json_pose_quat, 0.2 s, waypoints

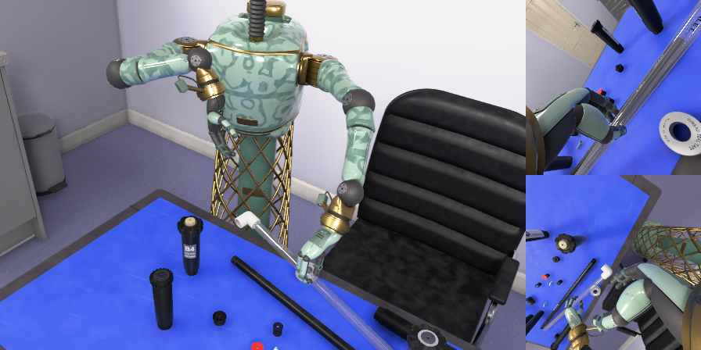R 392 16 279, 62 70 -36, -32 -19 -93, 60, tips 12 3 104, 18 75 106, 3 75 105. L 541 237 69, 8 9 -99, -79 62 -1, 15, tips 13 -26 104, 19 -53 105, 4 -53 104. Camera 1330 227 848, -82 -12 -56, -18 98 6
{"right": {"position": [0.392, 0.016, 0.279], "rotation": [0.539, -0.754, 0.335, -0.169], "gripper": 0.060, "thumb": [0.012, 0.003, 0.104], "index": [0.018, 0.075, 0.106], "middle": [0.003, 0.075, 0.105]}, "left": {"position": [0.541, 0.237, 0.069], "rotation": [0.054, -0.437, 0.897, 0.022], "gripper": 0.015, "thumb": [0.013, -0.026, 0.104], "index": [0.019, -0.053, 0.105], "middle": [0.004, -0.053, 0.104]}}

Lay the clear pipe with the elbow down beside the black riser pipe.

{"right": {"position": [0.393, 0.016, 0.278], "thumb": [0.011, 0.003, 0.104], "middle": [0.003, 0.076, 0.105]}, "left": {"position": [0.541, 0.236, 0.067], "rotation": [0.053, -0.437, 0.898, 0.025], "gripper": 0.000, "thumb": [0.014, -0.045, 0.097], "index": [0.017, -0.039, 0.099], "middle": [0.004, -0.047, 0.102]}}
